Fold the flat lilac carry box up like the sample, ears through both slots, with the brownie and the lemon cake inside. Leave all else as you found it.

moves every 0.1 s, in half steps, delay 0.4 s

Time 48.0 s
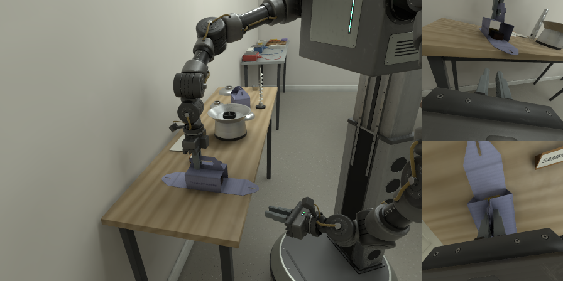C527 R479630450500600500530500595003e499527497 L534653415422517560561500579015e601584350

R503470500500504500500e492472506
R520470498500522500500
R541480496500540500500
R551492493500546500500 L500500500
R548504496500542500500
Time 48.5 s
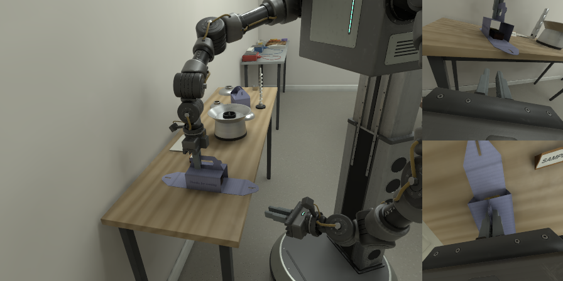C527 R479628450500600500531500595003e498525498 L534653415422518560561500579015e601584350

R529524497500528500500
R512536499
R502530499
hold
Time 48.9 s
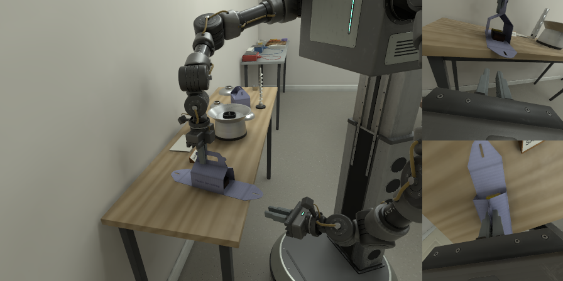C527 R487625449500600500554500584003e498526501 L534653415422518560561500579015e601584350

hold
hold
R505500507 L483496521
R508500511 L468492542
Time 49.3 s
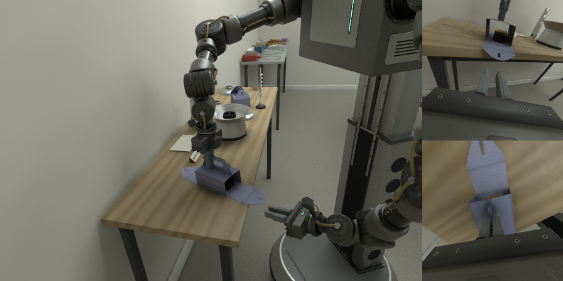C527 R489630449500600500562500579002e499530501 L533653415422518560561500579015e601584350

R507502510 L462484544
L469476532
L481458515
L492442506
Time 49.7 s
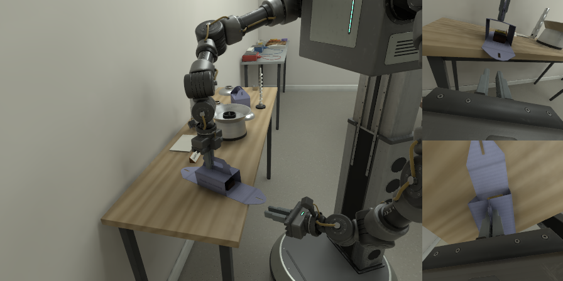C527 R490630450500600500561500579002e498530502 L531653417422518560561500579015e598585352

L494436502
R498500501500500500500 L489436508
L481438515
L473440521e470474485
